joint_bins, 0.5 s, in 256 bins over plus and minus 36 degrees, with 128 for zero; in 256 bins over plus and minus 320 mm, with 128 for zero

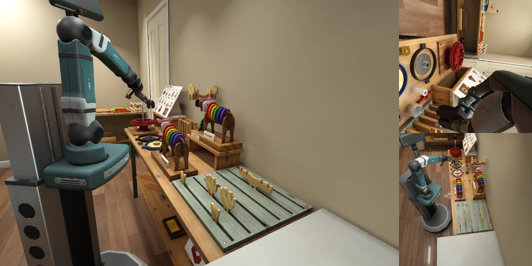R joints -85 -5 122 4 -62, 127 519 1120, 58 49 -66, -65 76 0, 4, tips 14 37 124, 24 56 126, 6 57 125. Torso joints 574. Base. Camera 537 -658 1254, -7 96 -26, 100 8 3

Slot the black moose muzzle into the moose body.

150 139 143 99 136 0 128 128 128 128 128 128 128 128 128 128 128 128 128
